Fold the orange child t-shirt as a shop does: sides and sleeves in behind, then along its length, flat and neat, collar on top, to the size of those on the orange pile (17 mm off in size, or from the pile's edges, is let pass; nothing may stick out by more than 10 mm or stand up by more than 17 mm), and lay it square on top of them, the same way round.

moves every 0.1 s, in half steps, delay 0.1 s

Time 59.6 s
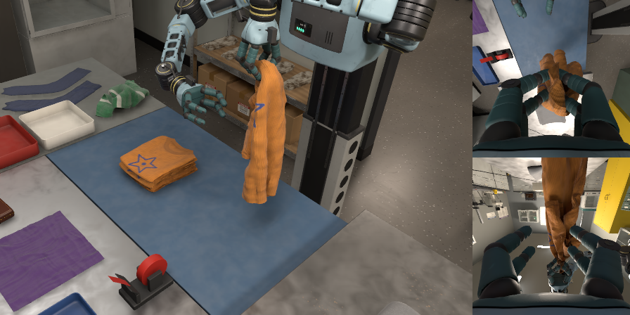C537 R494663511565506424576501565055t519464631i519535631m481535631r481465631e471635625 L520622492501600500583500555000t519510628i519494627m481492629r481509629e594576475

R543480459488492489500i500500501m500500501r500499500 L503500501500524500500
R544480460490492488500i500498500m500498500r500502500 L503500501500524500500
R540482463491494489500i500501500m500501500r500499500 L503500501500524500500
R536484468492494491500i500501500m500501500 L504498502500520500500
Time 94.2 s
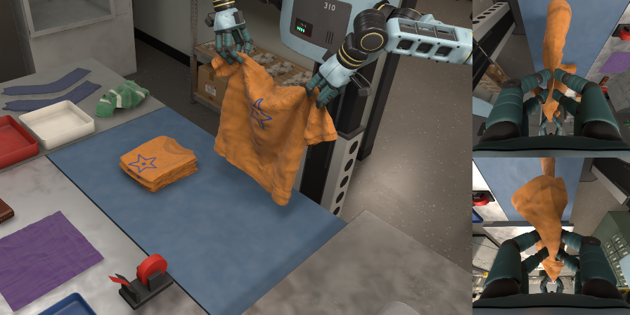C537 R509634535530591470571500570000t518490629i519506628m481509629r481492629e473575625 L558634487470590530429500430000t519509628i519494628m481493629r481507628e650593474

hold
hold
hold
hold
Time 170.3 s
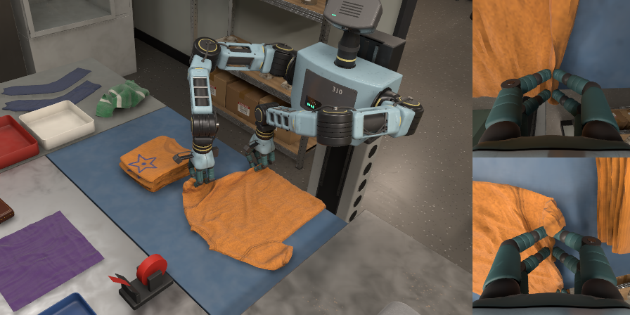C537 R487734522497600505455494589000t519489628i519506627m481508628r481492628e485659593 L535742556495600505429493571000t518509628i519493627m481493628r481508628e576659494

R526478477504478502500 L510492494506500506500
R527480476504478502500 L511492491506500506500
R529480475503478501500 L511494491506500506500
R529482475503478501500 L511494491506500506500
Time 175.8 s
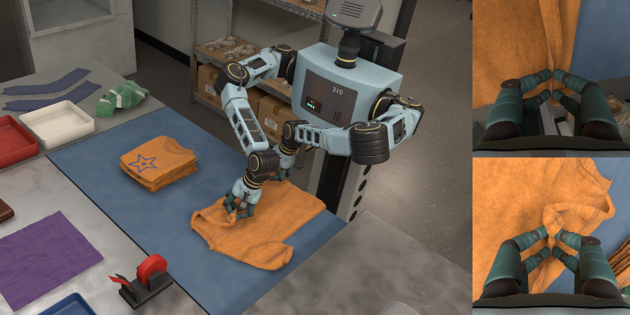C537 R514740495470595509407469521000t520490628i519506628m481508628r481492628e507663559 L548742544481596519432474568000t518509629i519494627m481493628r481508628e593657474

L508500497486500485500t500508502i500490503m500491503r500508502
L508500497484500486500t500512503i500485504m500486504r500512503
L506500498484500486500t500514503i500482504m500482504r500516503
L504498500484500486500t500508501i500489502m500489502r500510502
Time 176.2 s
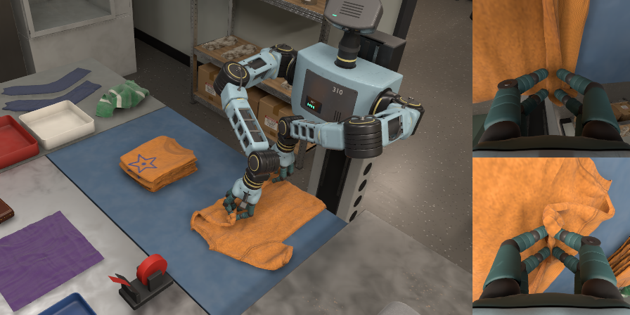C537 R514740495470595509407469521000t520490628i519506628m481508628r481492628e507663559 L549743544490599510430485570017t518518631i519485630m481485631r481515630e590655478

L503498501486500485500t500505500i500493500m500494500r500507500
L503498501487500487500t500503500m500497500r500504500
L501500502491500489500t500502500
L501500502493500493500m500498500
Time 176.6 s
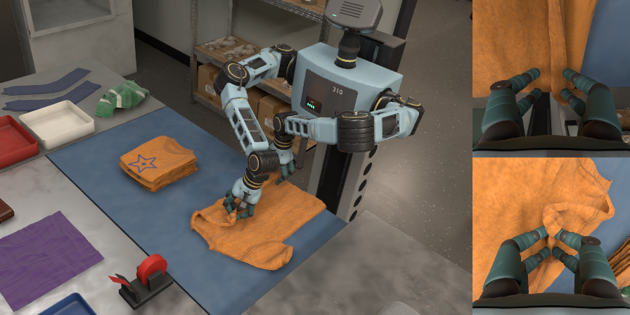C537 R514740495470595509407469521000t520490628i519506628m481508628r481492628e507663559 L550742543498600503429497571033t518525631i519476631m481476632r481524631e586654482

Li500499500
hold
hold
L500500504496500498500
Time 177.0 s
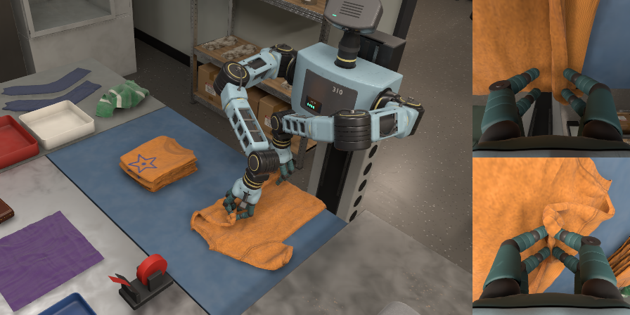C537 R514740495470595509407469521000t520490628i519506628m481508628r481492628e507663559 L550742543500600500429500571034t518525631i519475631m481474632r481525631e584654484

L499500506491500494500
L498500508487502487500
L497502507483500485500
L502502503487500487500
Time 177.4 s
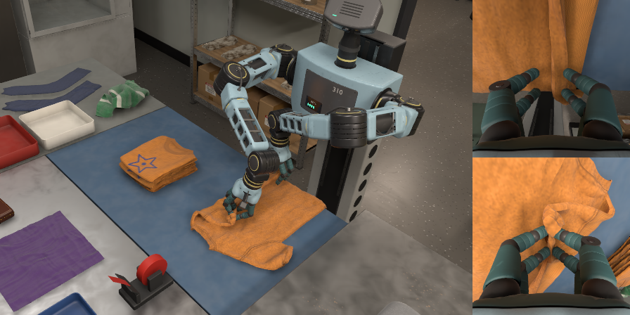C537 R514740495470595509407469521000t520490628i519506628m481508628r481492628e507663559 L549743544505600495430506571034t518525631i519475631m481474632r481525631e582654486

L511502495490500492500
L522502486
L528502477
L529500475
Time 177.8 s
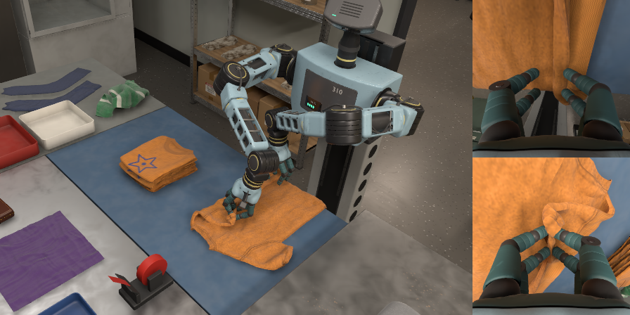C537 R514740495471595509407469521000t520490628i519506628m481508628r481492628e507663559 L551743542509599490430514570034t518525631i519475631m481474632r481525631e580654489

L530500476
L530500476
L528500477e520488480
L527500478
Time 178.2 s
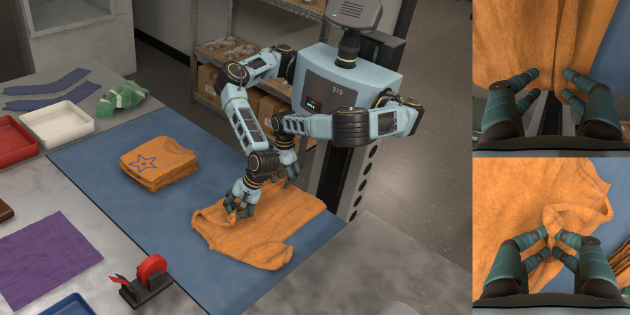C537 R514740495471595509407469521000t520490628i519506628m481508628r481492628e507663559 L556743538509599490430513570034t518525631i519475631m481474632r481525631e583653485

L523498481
L520496483
L515492483
L513484487
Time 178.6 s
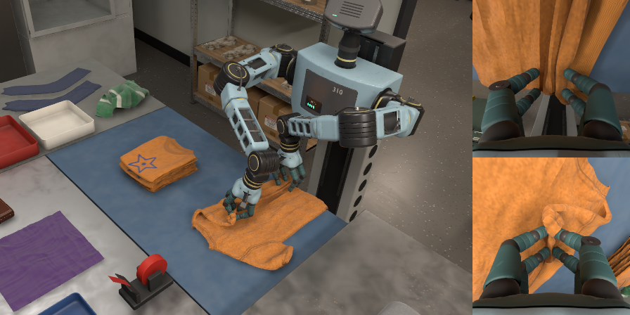C537 R514740495471595509407469521000t520490628i519506628m481508628r481492628e507663559 L560743535509599490430513570035t518525631i519475631m481474632r481525631e586651482

L511476488
L509470492
L507470493
L504474495
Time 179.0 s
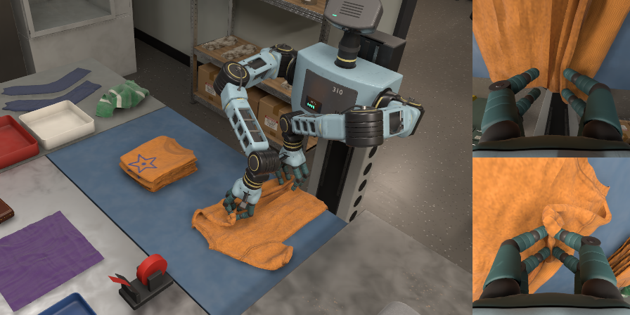C537 R514740495471595509407469521000t520490628i519506628m481508628r481492628e507663559 L561739533509599490430514570035t518525631i519475631m481474632r481525631e589649480

L502478499
hold
hold
L501498502
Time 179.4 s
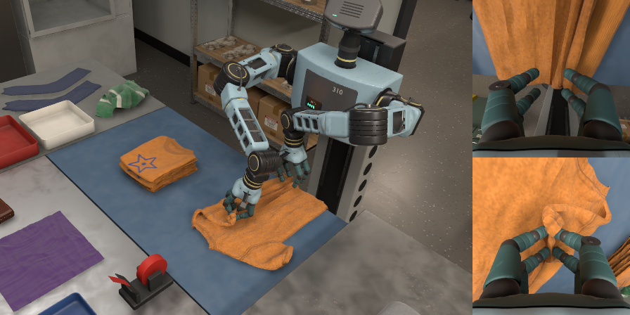C537 R514740495470595509407469521000t520490628i519506628m481508628r481492628e507663559 L561736532509599490430514570035t518525631i519475631m481474632r481525631e591647479

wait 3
L496498505
L490500511
L482500516
L476500522
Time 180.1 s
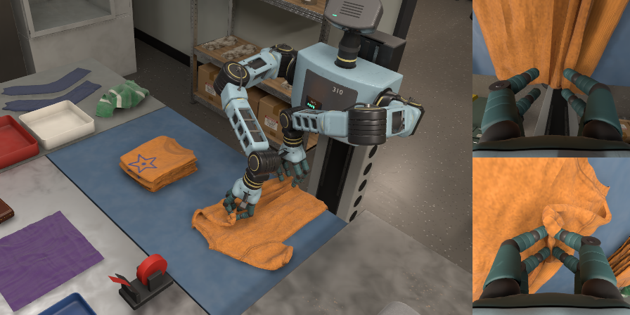C537 R514740495470595509407469521000t520490628i519506628m481508628r481492628e507663559 L560736533510599490430514570035t518525631i519475631m481474632r481525631e591647480

L470502524
L470504524
L475506520
L482508516
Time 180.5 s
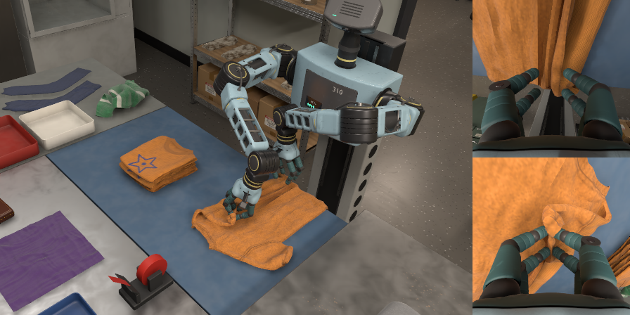C537 R514740495470595509407469521000t520490628i519506628m481508628r481492628e507663559 L556736536510599490430514570035t518525631i519475631m481474632r481525631e587649483

L488514510
L494520506
L497526502
L498530501
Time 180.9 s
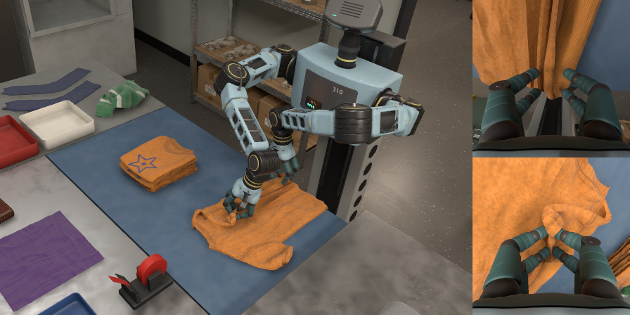C537 R514740495470595509407469521000t520490628i519506628m481508628r481492628e507663559 L553739538510599490430514570035t518525631i519475631m481474632r481525631e584650485

L499528503
L501524502
L501514502
hold
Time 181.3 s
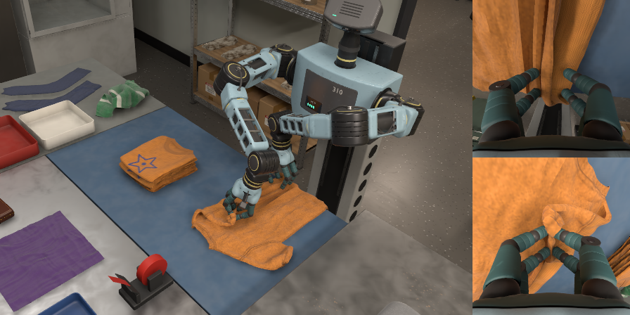C537 R514740495470595509407469521000t520490628i519506628m481508628r481492628e507663559 L553743538510599490430514570035t518525631i519475631m481474632r481525631e583653486

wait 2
L499500503
L498500504
L495500508
L492500510
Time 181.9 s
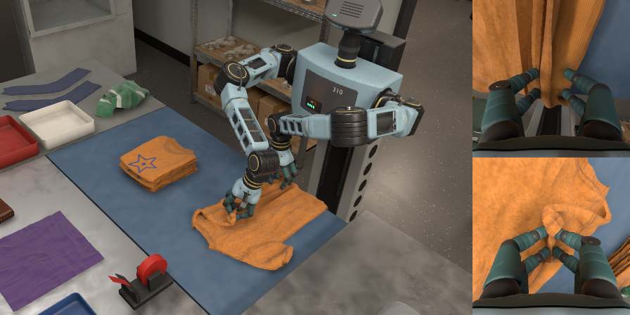C537 R514740495470595509407469521000t520490628i519506628m481508628r481492628e507663559 L553744538510599490430514570034t518525631i519475631m481474632r481525631e582653486

L490500514
L486500516
L486498516
L486498516t501501499
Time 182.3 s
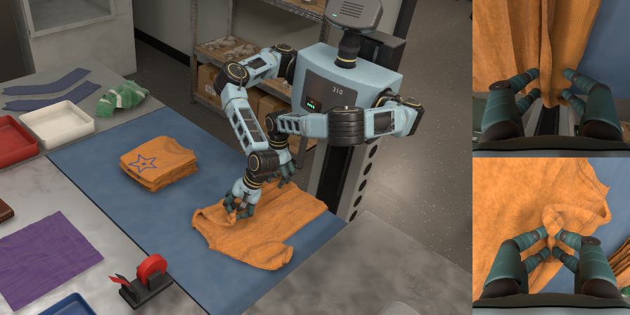C537 R514740495470595509407469521000t520490628i519506628m481508628r481492628e507663559 L551744540510599490430514570034t518525631i519475631m481474632r481525631e581654488

L486498516
L485500514t500501500
L485500514
L485500514
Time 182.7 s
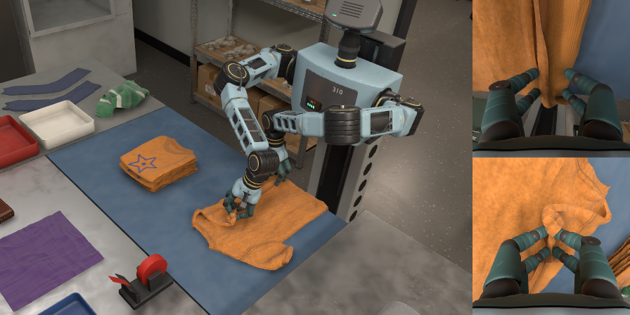C537 R514740495470595509407469521000t520490628i519506628m481508628r481492628e507663559 L548744543510599490430514570035t519526631i519475631m481474632r481525631e579655490

L488500515t500499500
L490500514
L493500511
L494498509
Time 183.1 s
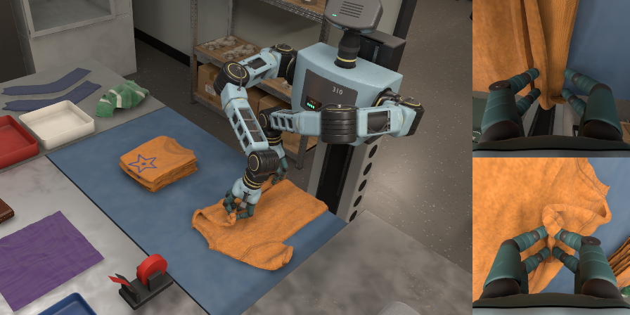C537 R514740495470595509407469521000t520490628i519506628m481508628r481492628e507663559 L546744545510599490430514570035t519526631i519475631m481474632r481525631e577656492

hold
hold
hold
hold
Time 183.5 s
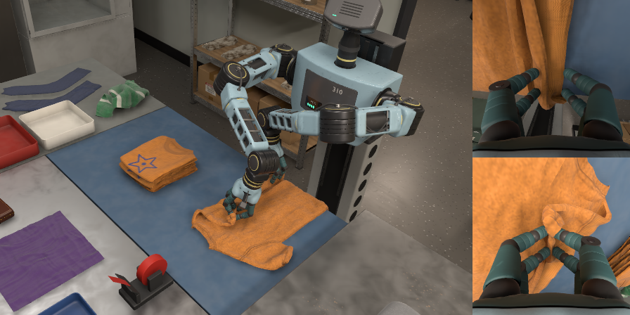C537 R514740495471595509407469521000t520490628i519506628m481508628r481492628e507663559 L545744546510599490430514570035t519525631i519475631m481474632r481525631e577656493

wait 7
L501496502499500498500
L501492502497500495500
L503486501493500493500
L503486498490500492500
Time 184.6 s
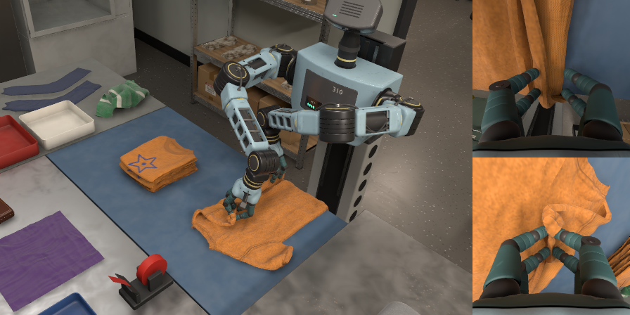C537 R514740495471595509407469521000t520490628i519506628m481508628r481492628e507663559 L545743546511599489430516570035t519525631i519475631m481474632r481525631e576656494

L507488496
L511494491
L515496483499500498500
L519498478
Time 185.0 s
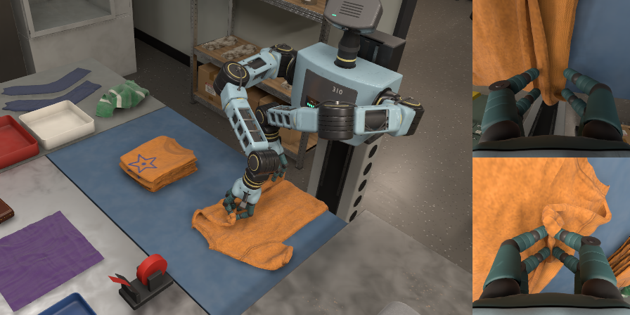C537 R514740495471595509407469521000t520490628i519506628m481508628r481492628e507663559 L546741544514598486431520569035t519525631i519475631m481474632r481525631e576655495

L521500477
L521500477
L521500477
L519500478e515488483
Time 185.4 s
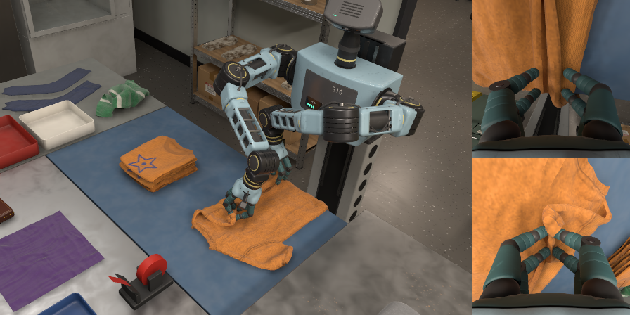C537 R514740495471595509407469521000t520490628i519506628m481508628r481492628e507663559 L549741540514598486431520569035t519525631i519475631m481474632r481525631e578654491

L519500478
L518500479
L517500482
L515500483
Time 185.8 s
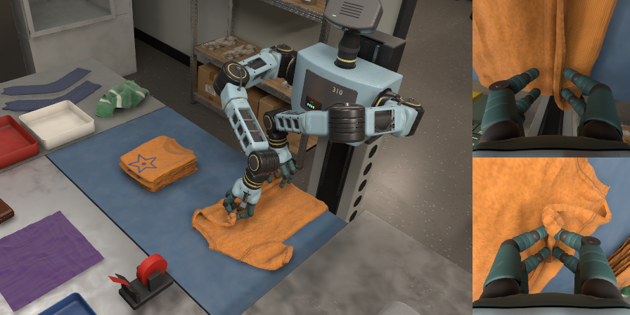C537 R514740495471595509407469521000t520490628i519506628m481508628r481492628e507663559 L552742537514598486431520569035t519525631i519475631m481474632r481525631e581652488

L513500487
L511500491
hold
hold
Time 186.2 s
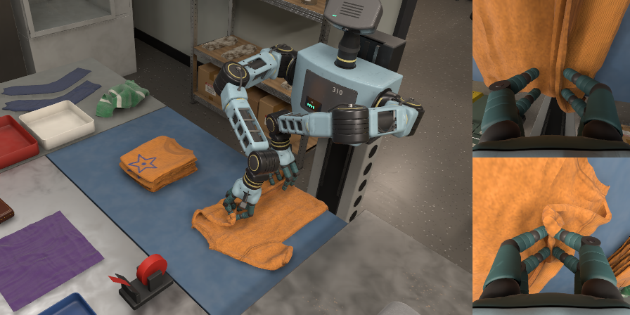C537 R514740495471595509407469521000t520490628i519506628m481508628r481492628e507663559 L554742534514598486431520569035t519525631i519475631m481474632r481525631e583652486

hold
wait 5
L504498500
L506498498
L512496497
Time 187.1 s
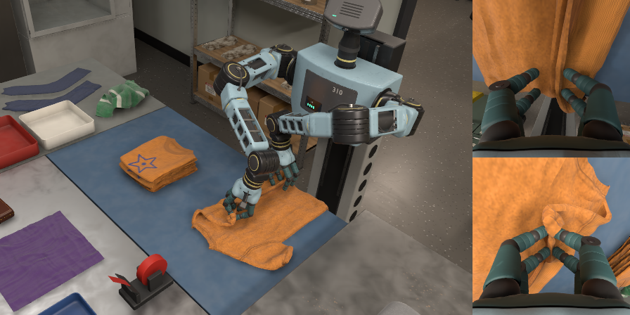C537 R514740495471595509407469521000t520490628i519506628m481508628r481492628e507663559 L554742534515598486431520569035t519525631i519475631m481474632r481525631e583652486

L517496497
L521496496
L525496494
L528498492
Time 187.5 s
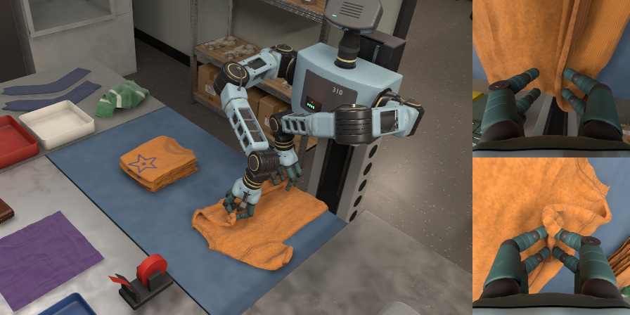C537 R514740495471595509407469521000t520490628i519506628m481508628r481492628e507663559 L557741533514598486431520569035t519525631i519475631m481474632r481525631e584651485

L531498492
L529498493
L525498494
L517494494
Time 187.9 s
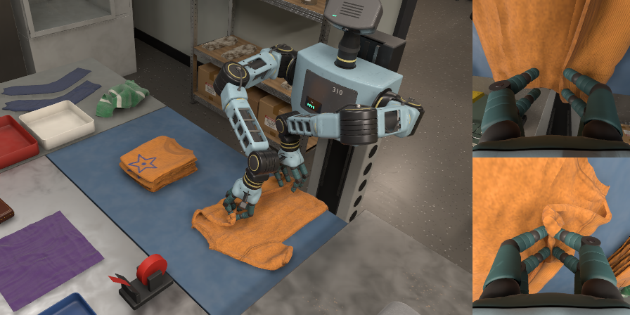C537 R514740495471595509407469521000t520490628i519506628m481508628r481492628e507663559 L562741532514598486431520569035t519525631i519475631m481474632r481525631e587650483

L510490494
L507484496
L503480498
L502480499
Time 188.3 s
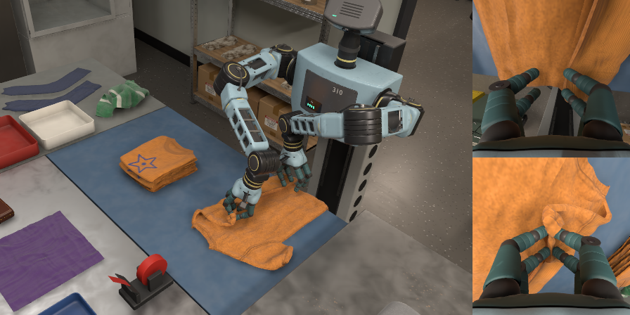C537 R514740495471595509407469521000t520490628i519506628m481508628r481492628e507663559 L563739531514598486431520569035t519525631i519475631m481474632r481525631e589648481

L500482500
L500488500
hold
hold
